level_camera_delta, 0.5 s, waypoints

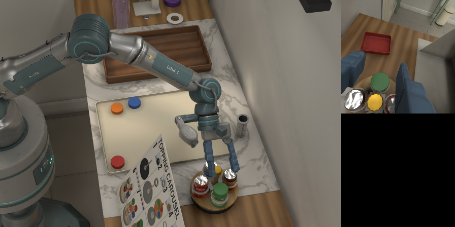R 167 1390 952, 14 70 -70, -98 0 -19, 54. Base. Camera 1589, 2 76 65, 100 -3 0

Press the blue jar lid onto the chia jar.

R454495579564574489500 B500500500
